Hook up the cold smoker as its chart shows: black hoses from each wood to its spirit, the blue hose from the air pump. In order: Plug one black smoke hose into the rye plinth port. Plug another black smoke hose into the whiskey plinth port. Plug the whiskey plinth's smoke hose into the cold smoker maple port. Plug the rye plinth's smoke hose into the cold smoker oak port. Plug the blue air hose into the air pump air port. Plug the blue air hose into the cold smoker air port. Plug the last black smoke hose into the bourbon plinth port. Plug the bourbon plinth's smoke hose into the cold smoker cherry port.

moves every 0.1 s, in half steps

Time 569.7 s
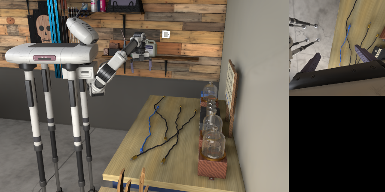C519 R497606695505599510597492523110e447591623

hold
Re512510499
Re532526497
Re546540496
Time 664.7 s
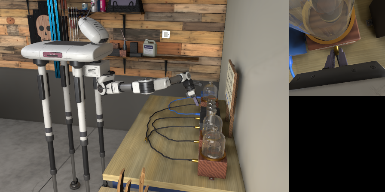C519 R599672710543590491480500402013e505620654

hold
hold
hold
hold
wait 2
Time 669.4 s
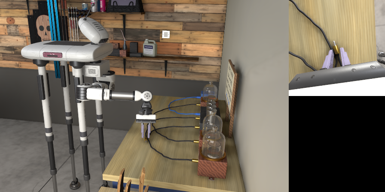C519 R503677591497593463400500508022e414619620

R481502501
R480500502
R487506502
R493514500
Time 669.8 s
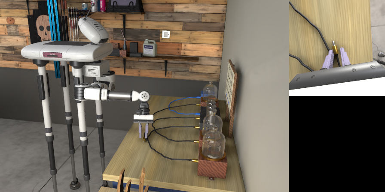C519 R500678592497593463400500508022e411619621

R497516500
R498512501
hold
R499512498501500502477
hold
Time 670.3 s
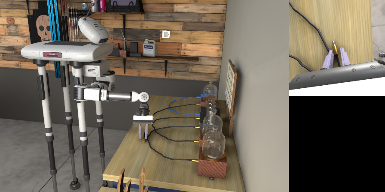C519 R500678592498593462400501508022e410620621

hold
hold
R497512500
hold
hold
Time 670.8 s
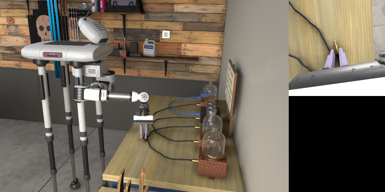C519 R501678592499593462400502508014e410620621

hold
R491504501
R486496500
R477494502
R470496502
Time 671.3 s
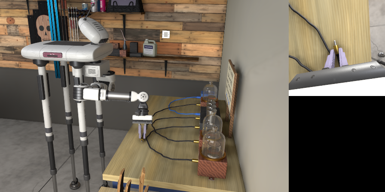C519 R498678592497593463400500508014e409619621

R470502502
R474506501500500500510
R484506502500500500506
hold
